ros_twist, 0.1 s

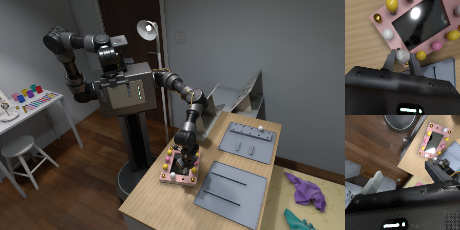R 384 -52 551, 0 0 -100, 0 100 0, 110. L 567 223 119, -28 -8 -96, -30 95 0, 33. Base. Camera 1365 -7 1100, -79 18 -59, 27 96 -6

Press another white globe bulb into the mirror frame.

right_twist: {linear: {x: 0.000, y: 0.000, z: 0.000}, angular: {x: 0.00, y: 0.00, z: 0.00}}
right_gripper: {position: 0.110}
left_twist: {linear: {x: -0.001, y: -0.014, z: 0.000}, angular: {x: 0.00, y: 0.00, z: 0.00}}
left_gripper: {position: 0.023}
cmd_vel: {linear: {x: 0.000, y: 0.000}, angular: {z: 0.00}}
